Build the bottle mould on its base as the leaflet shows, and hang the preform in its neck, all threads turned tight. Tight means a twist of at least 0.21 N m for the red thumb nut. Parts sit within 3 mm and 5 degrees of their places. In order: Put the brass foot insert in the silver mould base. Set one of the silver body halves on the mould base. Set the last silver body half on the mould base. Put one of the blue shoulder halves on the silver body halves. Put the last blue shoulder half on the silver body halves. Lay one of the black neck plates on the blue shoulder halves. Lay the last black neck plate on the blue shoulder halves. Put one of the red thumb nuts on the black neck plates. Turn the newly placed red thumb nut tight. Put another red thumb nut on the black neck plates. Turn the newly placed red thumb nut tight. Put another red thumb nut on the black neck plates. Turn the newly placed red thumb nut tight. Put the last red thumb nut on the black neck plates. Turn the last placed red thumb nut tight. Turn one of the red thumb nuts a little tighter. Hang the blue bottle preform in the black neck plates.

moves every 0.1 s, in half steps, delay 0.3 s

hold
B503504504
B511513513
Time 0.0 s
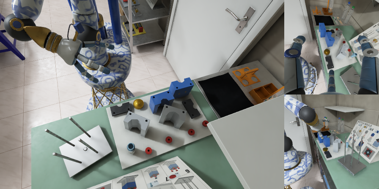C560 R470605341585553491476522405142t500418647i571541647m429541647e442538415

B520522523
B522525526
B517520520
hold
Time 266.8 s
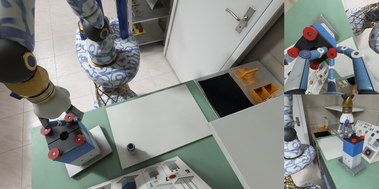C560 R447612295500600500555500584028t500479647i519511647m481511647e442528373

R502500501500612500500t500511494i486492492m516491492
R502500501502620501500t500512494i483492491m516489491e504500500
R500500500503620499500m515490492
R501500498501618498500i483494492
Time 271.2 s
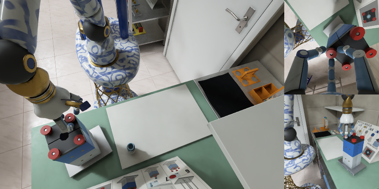C560 R447613295500600500446500416036t500475646i522513646m477513646e447527373

R500500500500380500500
R500500500500382500500e487502501
R500500500500380500500
R500500500498380499500
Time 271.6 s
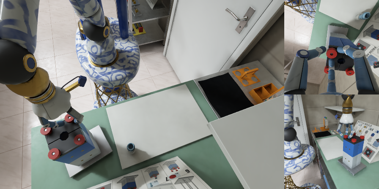C560 R447613295500600500532500405036t500475646i522513646m477513646e446527372

R500500500497382501500
R499498502499380502500
R500498500500380500500
R500500500500382500500t500502500i498499500m502499500
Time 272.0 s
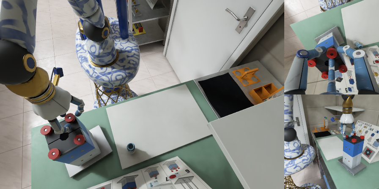C560 R447613295500600500594500466036t500475646i522513646m477513646e444528372

R500500500497382501500t500505500i496498500m504498500
R500500500497382501500
R500498500500382500500t500505500i496498500m504498500e483502499
R500500500500396500500t500505500i496497500m504498500
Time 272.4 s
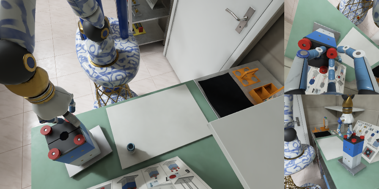C560 R447613295500600500585500552034t500475646i521513646m478513646e443528372

R500500500500480500500t500500501i500499500m504498500
R502500501500568500500t500502499i498498499m503498499
R500500500500612500500t500507496i491496495m509494495
R500500500500620500500t500513494i483493492m513491492
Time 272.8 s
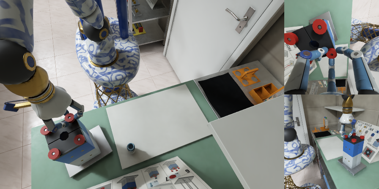C560 R447613295500600500526500596026t500480647i518511647m481511647e440528372

R500500500503620499500t500513494i482493491m515489491
R500500500503620499500
R500500500500620500500
R500500500500620500500i483494492
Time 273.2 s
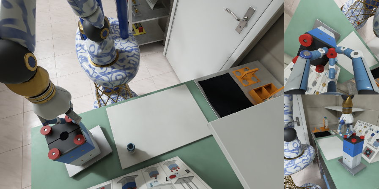C560 R447613295500600500588500548023t500481646i518509646m483511646e443528373

R501500498500620500500
R501500498502620501500e501502498
R499500497501618498500
R499500497501618498500
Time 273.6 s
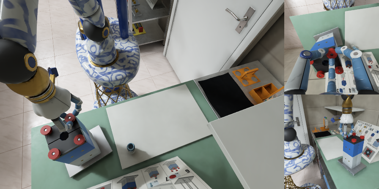C560 R447613295500600500592500461023t500482646i518509646m483511646e445528373

R499500497500620500500i483495492m514489492
R499500497500620500500
R498500499500618500500
R496500498500620500500
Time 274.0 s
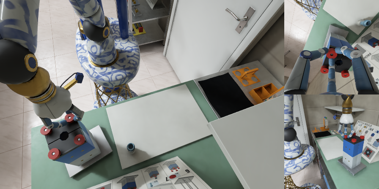C560 R447613295500600500527500404023t500481646i518509646m483511646e446528373

R496500498500620500500
R496500498500620500500i483496492
R496500498500620500500
R497500501500620500500
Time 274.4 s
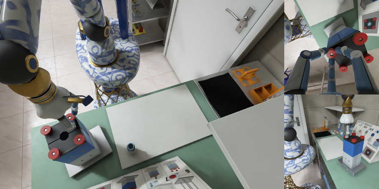C560 R447613295500600500442500419023t500481646i517509646m483510646e447528372

R497500501500620500500
R497500501500620500500
R497500501500618500500e497500501
R497500501500620500500t500509496i488496495m511493494
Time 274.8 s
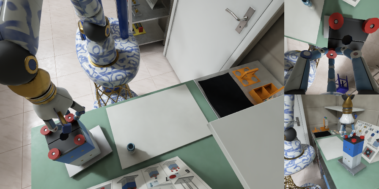C560 R447613295500600500400500495023t500481646i517510646m482510646e449528372

R497500501500620500500t500503499i496499499m504497499
R499500502500612500500t500499500i501500500m500501500
R499500502500570500500t500499500i501501500m499500500
Rt500498500i501501500m499501500
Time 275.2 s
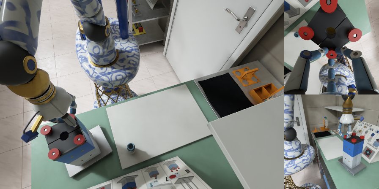C560 R447613295500600500434500575023t500481646i516510646m482510646e449528372

Rt500498500i502502500m498501500
R500500500500500500500t500497500i503503500m497501500
Ri502502500
Rt500497500i502501500m499501500
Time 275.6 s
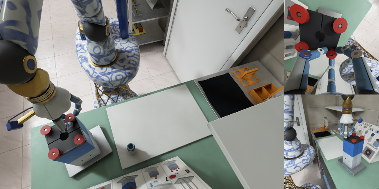C560 R447613295500600500470500595027t500479647i519510646m481511646e450528372

R500500500500492500500
R500500500500450500500m500501500
R500500500500406500500t500499500i501501500
R500498500500384500500
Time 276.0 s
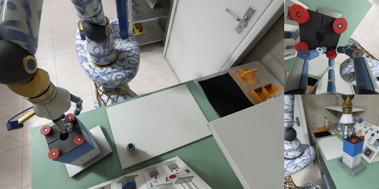C560 R447613295500600500470500595033t500475647i521512646m478512646e450528372

R500498500500380500500m499500500
R500500500500380500500
R500500500500380500500
R500500500498382499500
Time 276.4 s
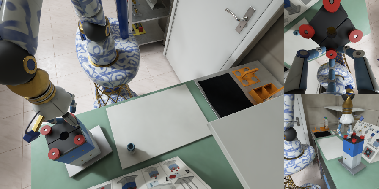C560 R447613295500600500416500554035t500474647i522513646m478513646e449528372

R500500500498382499500
R500500500500380500500
R500500500500380500500
R498498499500380500500e487500501
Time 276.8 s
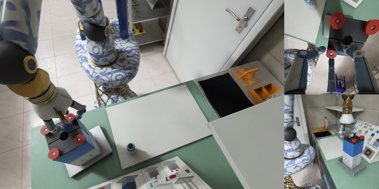C560 R447613295500600500405500468036t500474647i522513646m477513646e449528372

R500498500500380500500
R500500500498382499500
R500500500498382499500
R500500500499380502500
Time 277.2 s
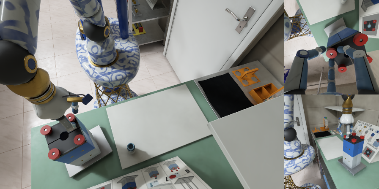C560 R447613295500600500466500406036t500474647i522513646m477513646e447528372

R500500500499380502500
R500500500500382500500
R499500502500382500500
R500500500500380500500
